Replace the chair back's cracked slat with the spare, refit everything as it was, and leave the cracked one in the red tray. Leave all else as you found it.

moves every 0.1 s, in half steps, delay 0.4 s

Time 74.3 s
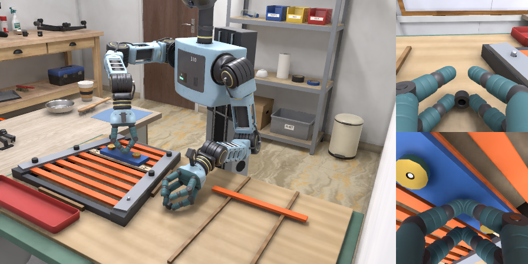C522 R448623518509593464597500525000t519498629i519506629m481504630r481496630e425562612 L490629457444528422419500558012t519514631i519486631m481485631r481515631e556632565

L501508501493500504500m500509497r500491497e492502517
L503508503e492500514
L502506504e492500514
Le493500510
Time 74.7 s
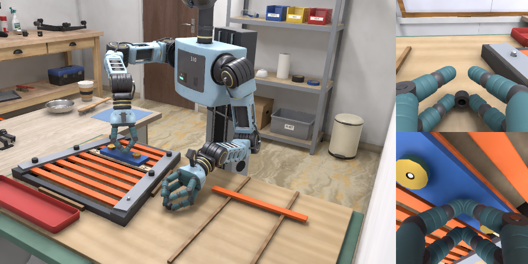C522 R448623518509593464597500525000t519498629i519506629m481504630r481496630e425562612 L489630457444525421419500558012t519514631i519486631m481485631r481515631e556632566

hold
L500502500
Lr500490497
Lm500510497
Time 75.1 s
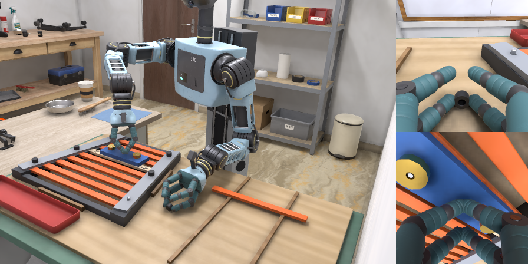C522 R448623518509593464597500525000t519498629i519506629m481504630r481496630e425562612 L490631458443522421419500558012t519514631i519486631m481485631r481515631e555632568

hold
hold
Lm500510496
L499504501499500501500e495502506
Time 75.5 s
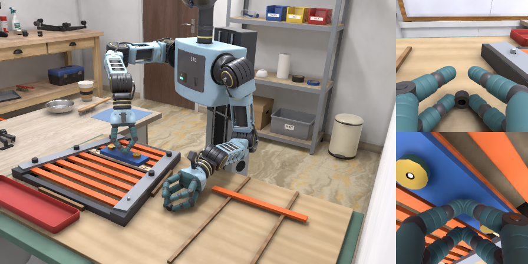C522 R448623518509593464597500525000t519498629i519506629m481504630r481496630e425562612 L490631458443522421419500558012t519514631i519486631m481485631r481515631e554632569

L500504503r500489496e490502510
L502504504496500502500e491500513
Le493500510
hold
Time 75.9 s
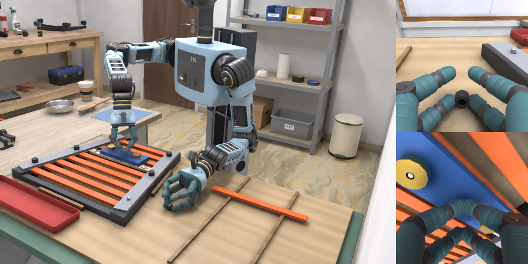C522 R448623518509593464597500525000t519498629i519506629m481504630r481496630e425562612 L490631458443522421419500558012t519514631i519486631m481486631r481515632e555632569

L500502500500500500500
Lm500510496r500488495
hold
hold
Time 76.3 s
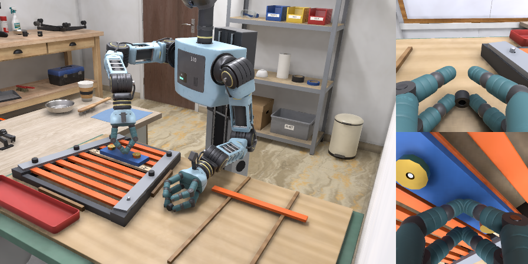C522 R448623518509593464597500525000t519498629i519506629m481504630r481496630e425562612 L490631458443520420419500558012t519514631i519486631m481486631r481515632e553632571

Lt500508500i500493500m500502497r500496496
Lm500501497r500497496
Lm500500497r500498497
L497500500m500499498r500500498
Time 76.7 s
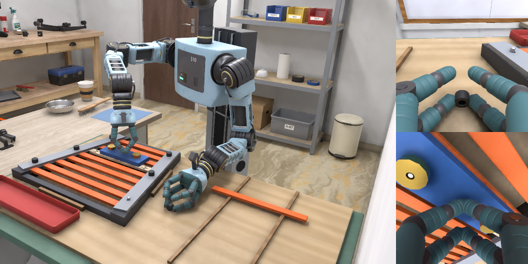C522 R448623518509593464597500525000t519498629i519506629m481504630r481496630e425562612 L491631458443520420419500558012t519514631i519486631m481486631r481515631e553632571

Lm500499499r500501499
Lm500498500r500502500
Lm500498501r500503501
Lm500497502r500504502
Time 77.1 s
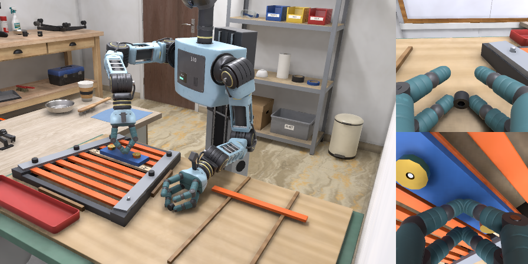C522 R448623518509593464597500525000t519498629i519506629m481504630r481496630e425562612 L491631458443520420419500558026t519521631i519480631m481484629r481515629e553632571

Lm500497502r500505502
hold
Lm500498501
hold
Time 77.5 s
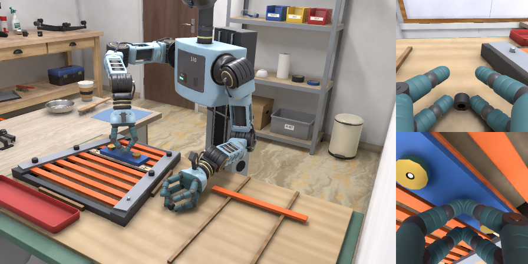C522 R448623518509593464597500525000t519498629i519506629m481504630r481496630e425562612 L490631458443520420419500558027t519522631i519479631m481482629r481517629e553632571

hold
L499494499
L497486497
L496476496506500497500
L494470495511500491500
L493468493526500481500
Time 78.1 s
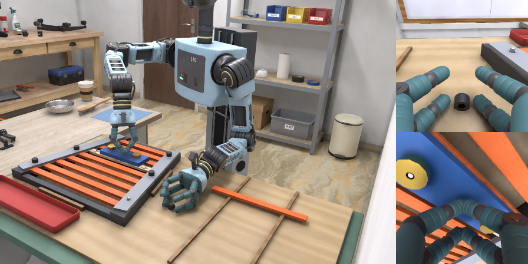C522 R448623518509593464597500525000t519498629i519506629m481504630r481496630e425562612 L490631458443520420419500558027t519522631i519479631m481478631r481521631e553632571

L491470492542502470500e466506422
L493476490547500467500e544488366
L495486490547498467500e584470343
L498494490543498469500e569462351
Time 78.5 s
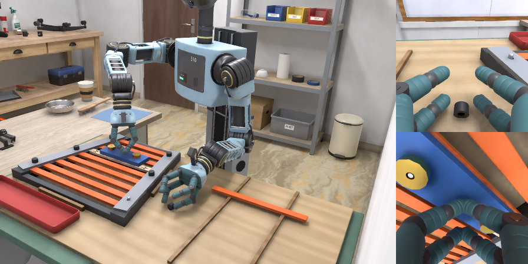C522 R448623518509593464597500525000t519498629i519506629m481504630r481496630e425562612 L490628458443525421419500558027t519522631i519479631m481478631r481521631e551633570

L497496492542498470500e530458369
L491498492550500464500e507442358
L488498489561500456500e495414333
L488502486571502448500e482386324
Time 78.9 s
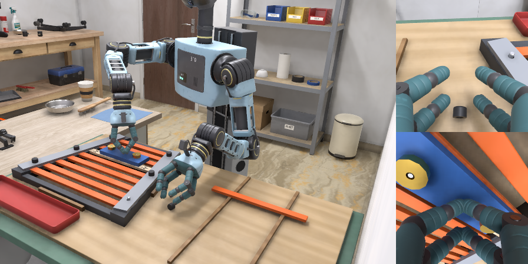C522 R448623518509593464597500525000t519498629i519506629m481504630r481496630e425562612 L488625457450553431419500559027t519522631i519479631m481478631r481521631e553632553

L494504486575500444500e465370338
L500504486572500447500e452374370
L501504487564498453500e439390404
L501502490551498463500e441416437
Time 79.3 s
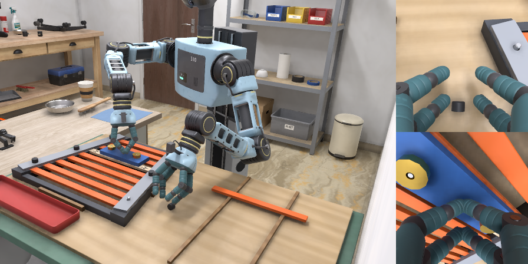C522 R448623518509593464597500525000t519498629i519506629m481504630r481496630e425562612 L487625456464579451419499559027t519522631i519479631m481478631r481521631e557623529

L501502493537498475500e451442462
L500500497522500485500
hold
hold
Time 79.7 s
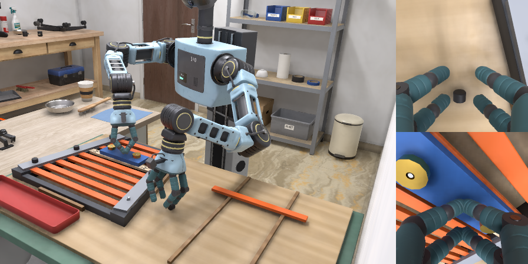C522 R448623518509593464597500525000t519498629i519506629m481504630r481496630e425562612 L487627454491599486419501559027t519522631i519479631m481478631r481521631e549603505

L499500501501500499500
hold
hold
L500514503500504500500e513496498
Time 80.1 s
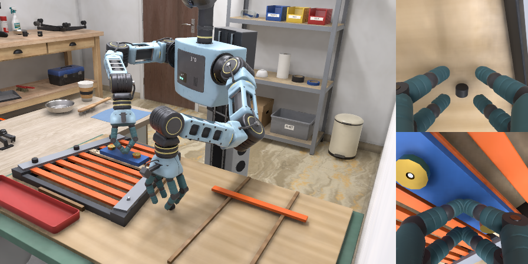C522 R448623518509593464597500525000t519498629i519506629m481504630r481496630e425562612 L487627454500600499419500558027t519522631i519479631m481478631r481521631e543596500

L502526504500508500500e521494498
L503532506e524494498
L502532504e518494498
L500526503e513496498
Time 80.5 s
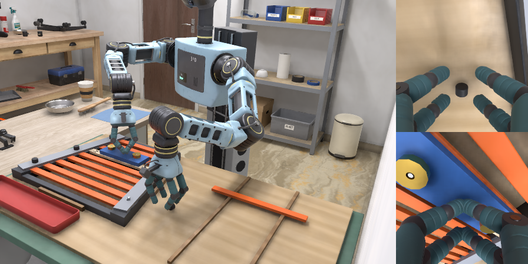C522 R448623518509593464597500525000t519498629i519506629m481504630r481496630e425562612 L487627454500600500419500558027t519522631i519479631m481478631r481521631e543596500

L499520501e510494498
L499514501
L499510499
hold
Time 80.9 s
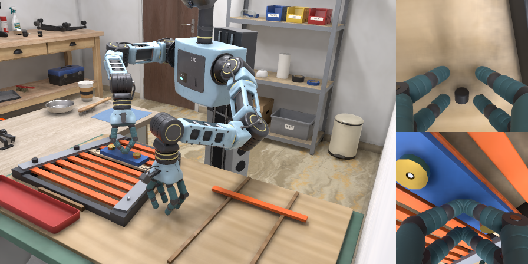C522 R448623518509593464597500525000t519498629i519506629m481504630r481496630e425562612 L487632455500600500421500561027t519522631i519479631m481478631r481521631e546595500

hold
L499500501
L499500501
hold
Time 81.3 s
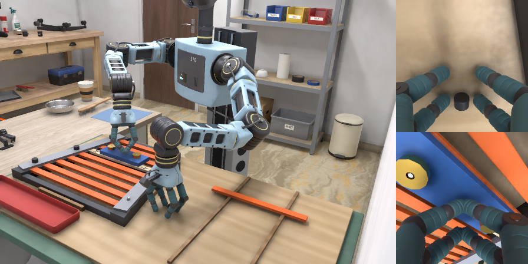C522 R448623518509593464597500525000t519498629i519506629m481504630r481496630e425562612 L487634454500600500421500561027t519522631i519479631m481478631r481521631e547594500

hold
Lt500495500i500504500m500505500r500496500
hold
Lt500495500i500504500m500505500
Lt500496500i500504500m500505500r500496500
Lt500497500i500504500r500496500
Li500502500m500503499r500498500
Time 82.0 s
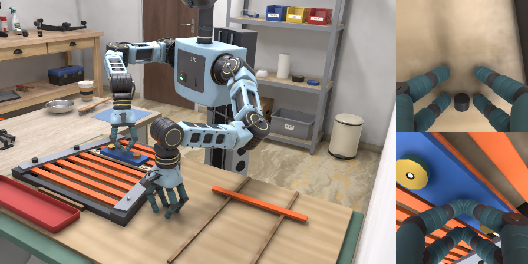C522 R448623518509593464597500525000t519498629i519506629m481504630r481496630e425562612 L487635454500600500421500561023t519520631i519480631m481480631r481520631e547594500

Lt500496498i500506498m500508497r500494498
Lt500493497i500510496m500513495r500489496
Lt500493497i500511495m500513494r500487495
Lm500512495r500488495
